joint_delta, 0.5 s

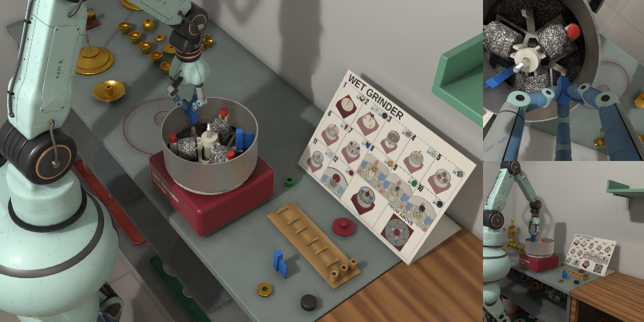R joints -7 12 121 0 42 -83, 390 53 263, 0 1 -100, 0 100 1, 12, tips 0 -12 145, 13 7 146, -13 7 146. Torso joints 312. Base. Camera -258 -1009 1365, 41 55 -73, 80 -60 0

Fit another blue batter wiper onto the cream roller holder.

R504531520513445483496t500516492i471488480m529489480
